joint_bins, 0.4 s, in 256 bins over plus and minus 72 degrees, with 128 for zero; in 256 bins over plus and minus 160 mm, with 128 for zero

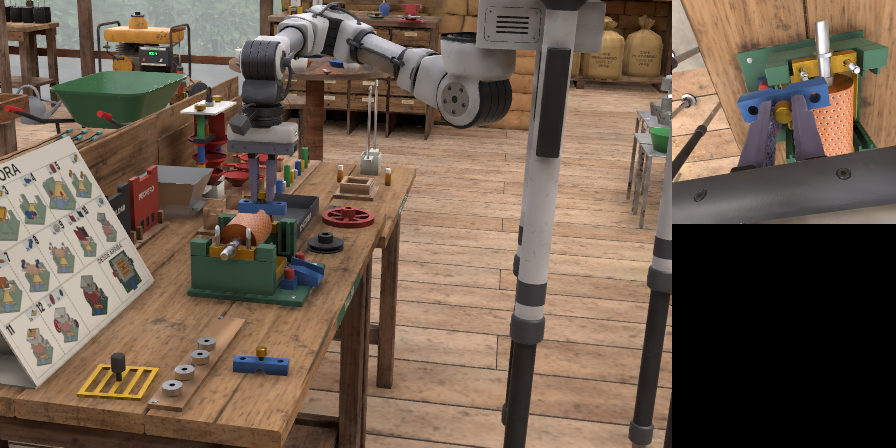R joints 35 104 -85 126 -76 85 -3, 579 188 993, 0 1 -100, 100 5 0, 15. Torso joints 668. Base. Camera 191 1586 1399, 17 -94 -30, -98 -19 2

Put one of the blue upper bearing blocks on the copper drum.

157 125 130 128 127 132 103 0 128 128 128 128
